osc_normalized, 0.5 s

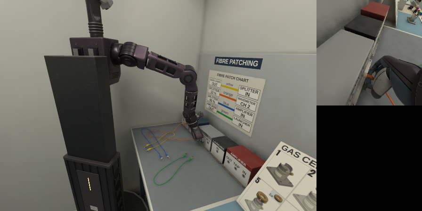R 238 -561 41, 47 -22 -85, -83 -43 -35, 0, tips 14 30 90, 15 47 92, 6 38 53, -9 37 47, -18 35 43. Base. Camera -638 -478 576, 92 22 -34, 24 -97 1

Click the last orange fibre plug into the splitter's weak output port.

[0.010, -0.013, -0.001, -0.006, 0.010, -0.006, 0.99, 0.000, 0.000, 0.000, 0.000, 0.000, 0.000, 0.000, 0.000, 0.000, 0.000, 0.000, 0.000, 0.000, 0.000, 0.000, 0.000, 0.000, 0.000]
